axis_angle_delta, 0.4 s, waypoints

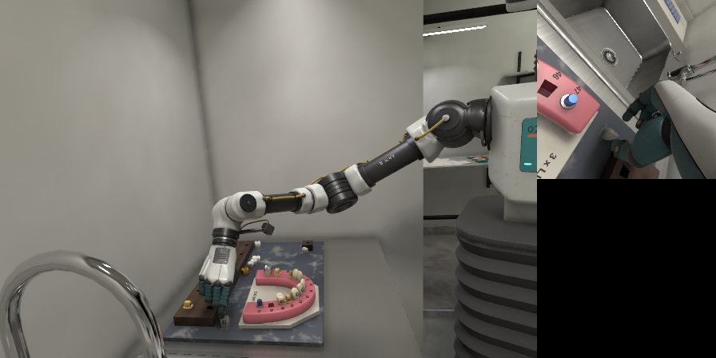R 475 -559 62, 10 -13 -99, 80 60 0, 17, tips 15 24 124, 15 69 125, 6 44 75, -10 41 66, -21 39 59. Base. Camera 898 -17 486, -74 -64 -19, -64 76 -9

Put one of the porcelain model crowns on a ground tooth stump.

position: 0.0 -0.4 -0.5; rotation: -0.23 -0.22 -0.95 0.6; gripper: 1.8; thumb: 0.0 0.1 0.0; index: 0.0 0.0 0.0; middle: 0.0 0.0 0.0; ring: 0.0 0.0 0.0; little: 0.0 0.1 0.0
base: 0.0 0.0 0.0
